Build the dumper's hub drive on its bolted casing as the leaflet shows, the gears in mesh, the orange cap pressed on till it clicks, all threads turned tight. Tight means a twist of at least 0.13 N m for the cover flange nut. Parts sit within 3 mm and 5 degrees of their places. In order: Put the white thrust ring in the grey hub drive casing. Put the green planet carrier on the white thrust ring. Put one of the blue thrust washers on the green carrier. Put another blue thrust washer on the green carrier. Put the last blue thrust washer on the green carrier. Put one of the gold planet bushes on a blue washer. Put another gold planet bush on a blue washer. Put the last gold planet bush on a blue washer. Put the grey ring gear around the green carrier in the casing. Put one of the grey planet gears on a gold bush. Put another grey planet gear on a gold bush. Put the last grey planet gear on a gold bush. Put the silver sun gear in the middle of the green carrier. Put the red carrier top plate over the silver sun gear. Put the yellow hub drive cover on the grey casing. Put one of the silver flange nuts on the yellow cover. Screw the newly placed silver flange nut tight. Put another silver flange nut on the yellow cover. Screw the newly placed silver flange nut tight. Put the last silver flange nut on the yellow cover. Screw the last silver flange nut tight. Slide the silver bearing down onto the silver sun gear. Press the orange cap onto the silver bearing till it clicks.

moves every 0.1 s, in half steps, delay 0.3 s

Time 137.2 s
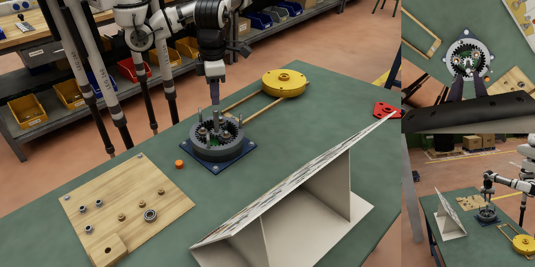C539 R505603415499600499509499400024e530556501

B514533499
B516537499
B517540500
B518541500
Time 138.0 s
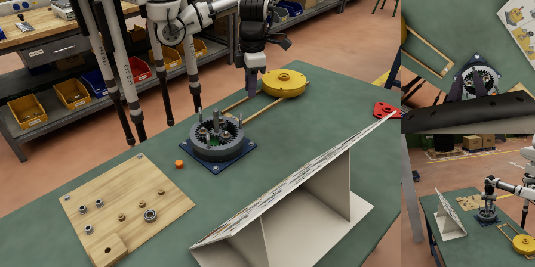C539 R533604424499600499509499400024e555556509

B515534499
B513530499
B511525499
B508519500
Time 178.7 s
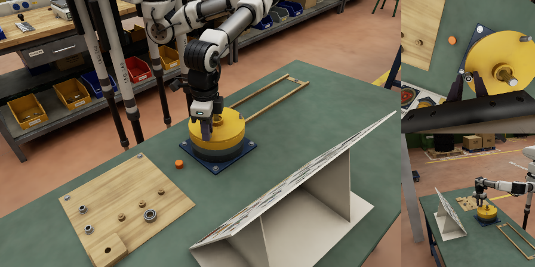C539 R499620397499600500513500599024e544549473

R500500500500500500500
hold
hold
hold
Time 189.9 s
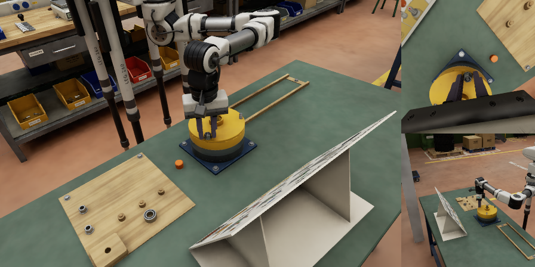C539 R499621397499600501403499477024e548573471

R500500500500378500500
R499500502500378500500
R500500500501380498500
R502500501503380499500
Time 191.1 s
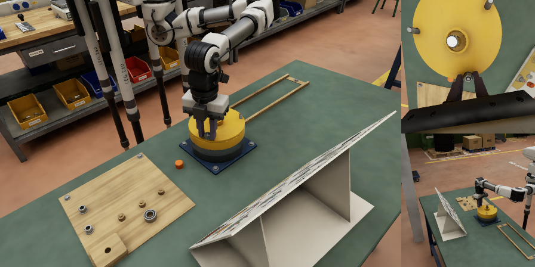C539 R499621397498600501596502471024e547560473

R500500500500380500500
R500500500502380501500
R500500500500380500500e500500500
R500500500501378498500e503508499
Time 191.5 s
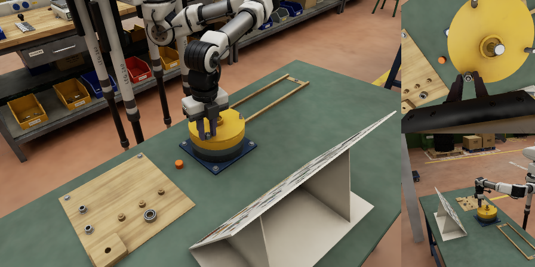C539 R499621397499600500583501555024e545553473

R500500500503386499483
R500500500502428501500
R500500500500472500500
hold
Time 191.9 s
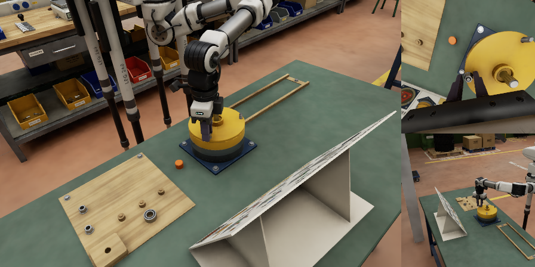C539 R499621397499600500501500600024e544550473

hold
hold
hold
hold
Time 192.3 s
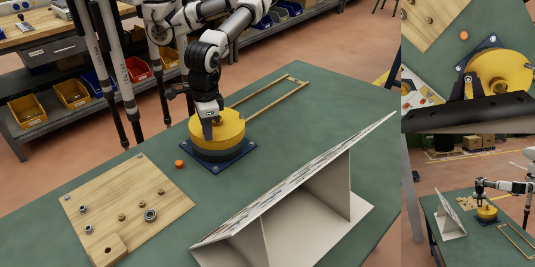C539 R498621397498600501479499598016e544549473

R500500500500548500500
R500500500498598499500
R500500500497620501500
R500500500499620502500
R500500500499620502500e509538497
R500500500497620501500
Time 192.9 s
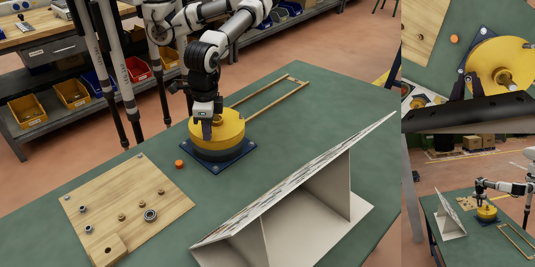C539 R498621397499600501523500597016e545551473

R500500500497620501500
R500500500499622502500
R499500497499622502500
R499500497499620502500
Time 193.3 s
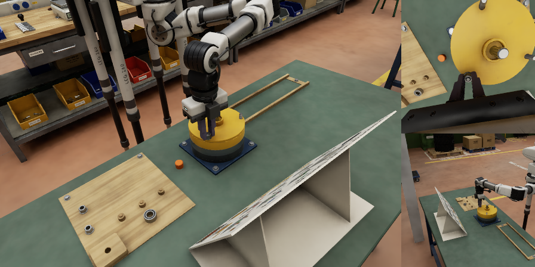C539 R499621397499600501589501545016e546558473

R498500499499620502500
R498500499499622502500e504528499
R498500499499622502500
R498500499499622504500
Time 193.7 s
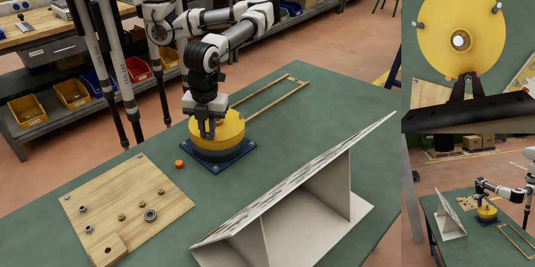C539 R499621397499600501592501461016e547563472

R498500499501620503500
R498500499501620503500
R498500499499622502500e501526496
R498500499499622502500
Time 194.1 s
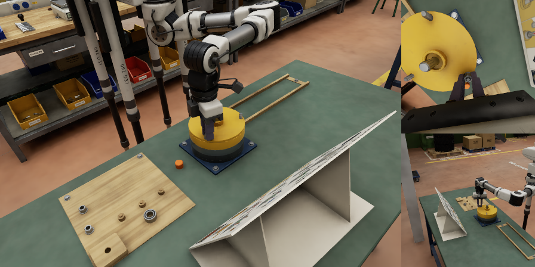C539 R499621397499600500518500402016e548569472

R498500499499620502500
R498500499499620502500
R497500501499622502500
R497500501499622502500
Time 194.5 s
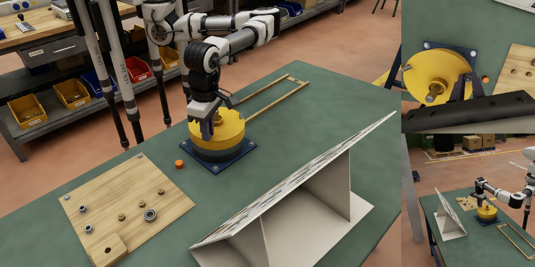C539 R499621397499600500445500416016e548572472

R497500501499622502500e501520498
R497500501499614502500
R497500501501572503500
R497500501502528501500
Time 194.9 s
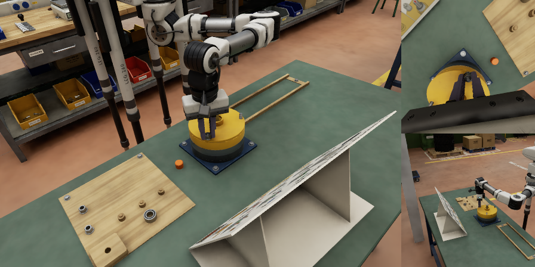C539 R499621397499600500400499499016e548575471

hold
hold
R497500501500500500510
R497500501500498500508
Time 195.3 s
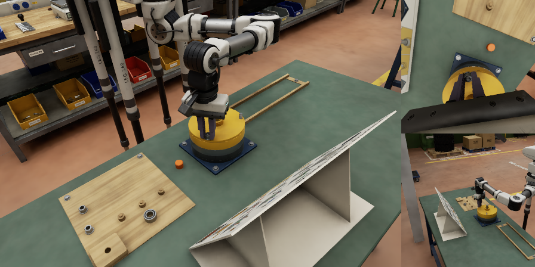C539 R499621397499600500405499531016e548576471

hold
hold
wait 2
R502500501502492501500
R503500499500452500500
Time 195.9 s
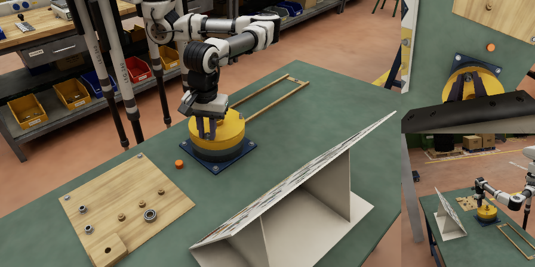C539 R498621397499600500405499531026e548576471

R500500500500408500500
R500500500500384500500
R500500500500380500500
R502500501502378501500
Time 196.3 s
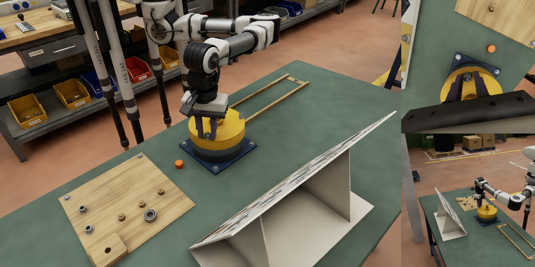C539 R499621397499600500402499518026e548576471

R500500500502378501500
R500500500501380498500
R500500500501380498500
R500500500500380500500
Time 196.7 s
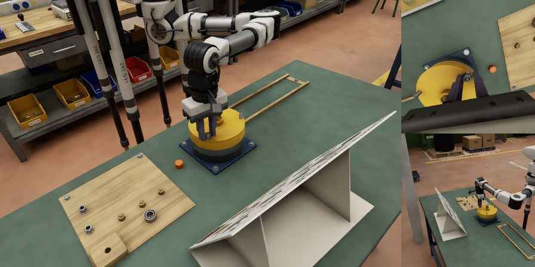C539 R499621397498600500422499438024e548573471

R500500500500378500500
R500500500500378500500e499490502
R500500500500380500500
R500500500500380500500
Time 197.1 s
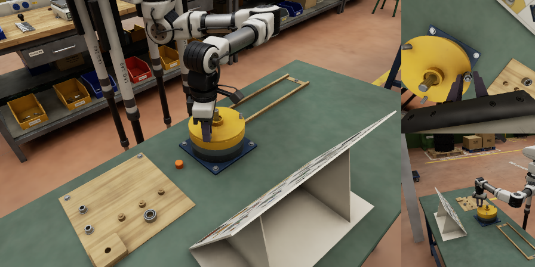C539 R499621397499600500497500400024e548570472

R502500501502380501500
R502500501502378501500
R500500500501378498500
R500498500501380498500
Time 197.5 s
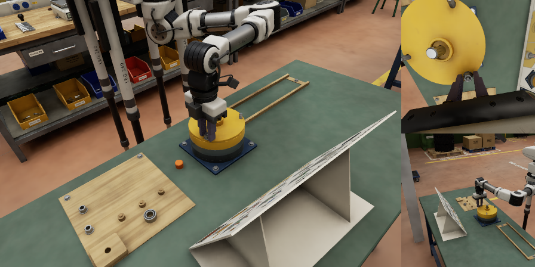C539 R499621397499600500575501433024e548567472

R499500502500380500500
R500500500500380500500
R500500500501380498500
R500500500502378501500e494480498
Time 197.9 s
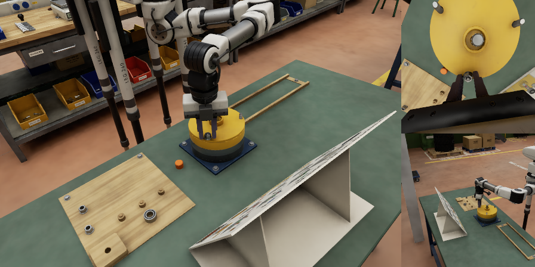C539 R499621397499600501599501514024e547562472

R500500500500378500500
R501498498500380500500
R500498500501388498483
R500500500500428500500
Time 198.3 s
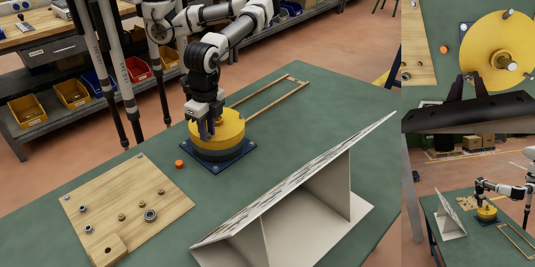C539 R499621397499600501553500585024e546557473

R500500500500472500500
hold
hold
R500500500500500500500
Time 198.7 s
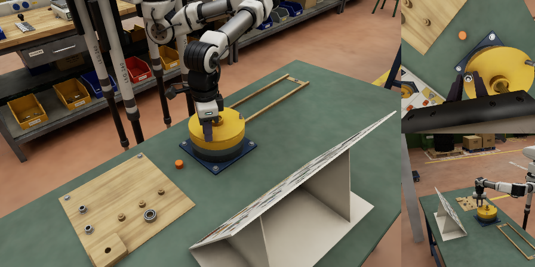C539 R499621397499600500482500598024e545552473

hold
hold
R500500500500546500500
R500500500500592500500
R500500500500614500500e509532499
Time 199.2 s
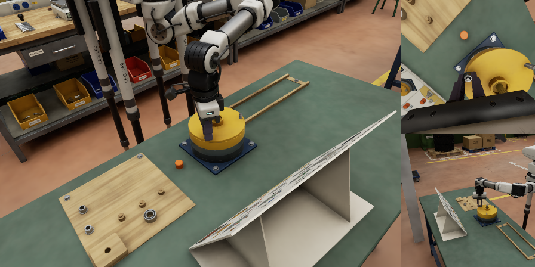C539 R499621397499600500479499598016e545552473

R500500500499614502500
R500500500499614502500
R500500500499616502500
R498500499499616502500
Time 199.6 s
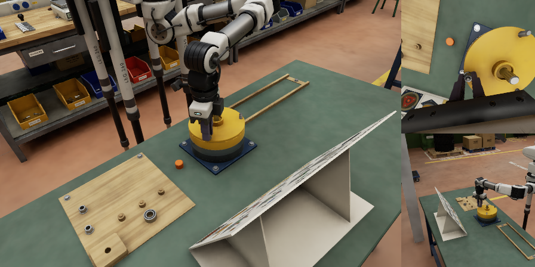C539 R499621397499600501541500591016e546556473

R498500499499616502500
R498502499499614502500e506532500
R500502500499614502500
R500502500499616502500
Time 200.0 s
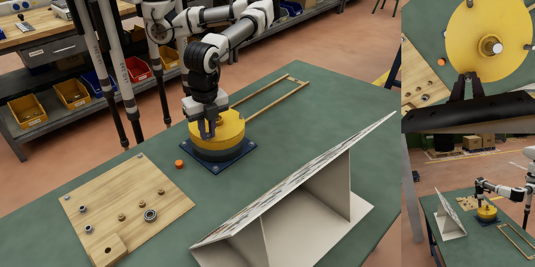C539 R499621397499600501595501531016e547561473

R498502499499616502500
R498502499499616502500
R498502499499616502500
R498502499501614503500e503524499
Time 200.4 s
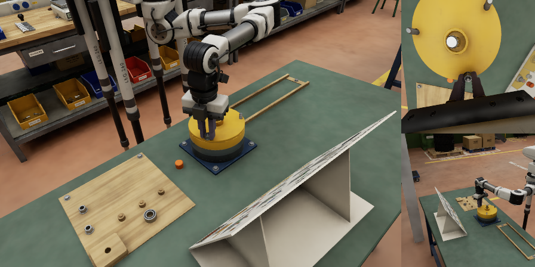C539 R499621397500600500587501451016e548565472

R498502499501614503500
R498502499501616503500
R498502499501616503500
R498502499501616503500
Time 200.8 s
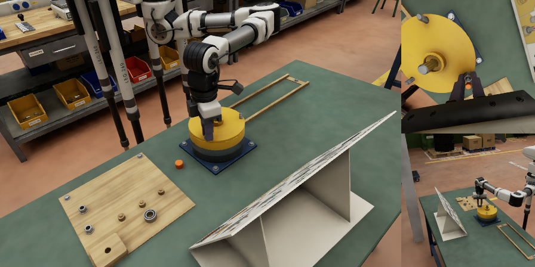C539 R499621397499600500513500401016e548570472

R498502499499616502500
R498502499499614502500e502520501
R498502499499610502500
R498502499499592502500
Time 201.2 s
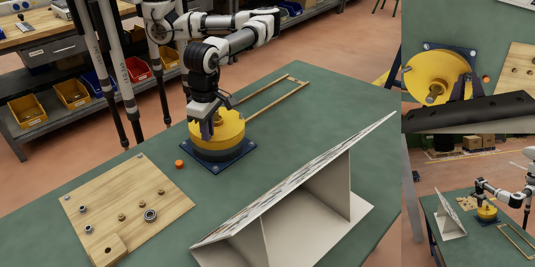C539 R499621397499600500435500424016e548572471

R498502499501570503500
R498502499501552503500
R498502499499540502500
R498502499499528502500
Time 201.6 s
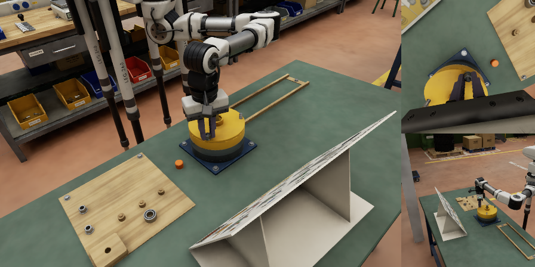C539 R499621397499600500403499476016e548574471

R498502499499520502500
R498502499499512502500
hold
hold
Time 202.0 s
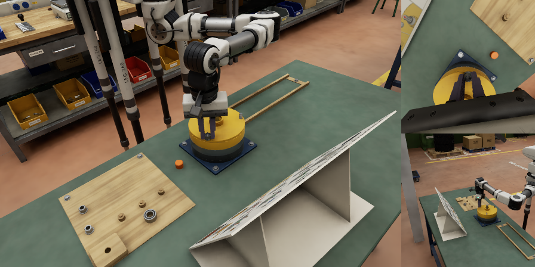C539 R499621397499600500400499503016e548575471

R498502499500502500510
R498502499500502500508
hold
hold
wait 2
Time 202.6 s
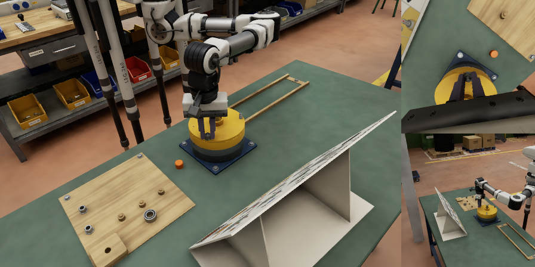C539 R499621397499600500400499505016e548575471

hold
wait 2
R500478500
R498456499500496500500
R482448492500476500500
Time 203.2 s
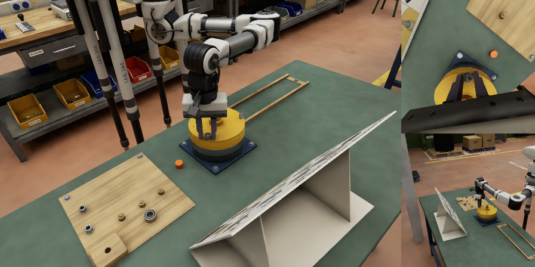C539 R499621397499600500400499506024e548575471

R462456481500456500504e482442471
R433476468500442500500e469440448
R407494455498438499500
R392510450498442499500
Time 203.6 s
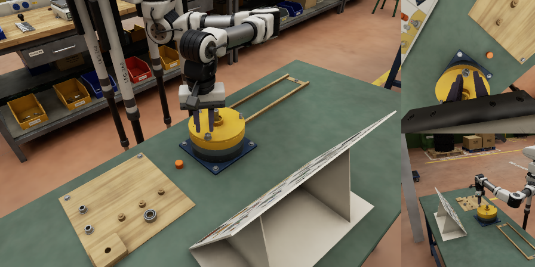C539 R496613396499600500400499494024e547571470

R392518450500446500500
R392524450500442500500
R392526450498434499500
R392526450498430499500
